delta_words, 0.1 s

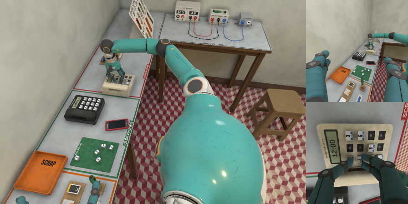R -215 819 852, 8 100 -1, 99 -9 -14, 18, tips 0 -17 145, 12 18 146, -12 17 146. L -199 458 109, -31 17 93, 95 14 29, 126, tips 0 75 145, 12 -74 147, -12 -74 147. Base. Camera 879, 0 77 64, 100 0 0

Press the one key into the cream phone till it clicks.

R right 1 down 8 tipright 1 open 3t500497501i500500500m500500500 L away 1 B500500500
